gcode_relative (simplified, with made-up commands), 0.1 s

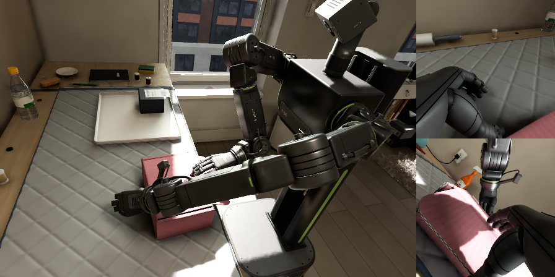R 458 106 68, 55 4 -83, 80 27 54, 81, tips 14 -17 101, 18 93 102, 3 93 103, -11 94 100, -24 91 83. L 680 124 70, -8 -65 -76, -100 3 9, 55, tips 12 -7 104, 17 -74 105, 3 -74 105, -10 -75 102, -23 -77 91. Base. Camera 672 596 644, -29 -74 -60, -95 27 13

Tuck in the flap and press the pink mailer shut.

T1 G91 G1 X1.7 Y-0.2 Z5.8 A0.3 B0.6 C0.0 S80.6
T2 G91 G1 X0.0 Y0.0 Z0.0 A0.0 B0.0 C0.0 S59.9
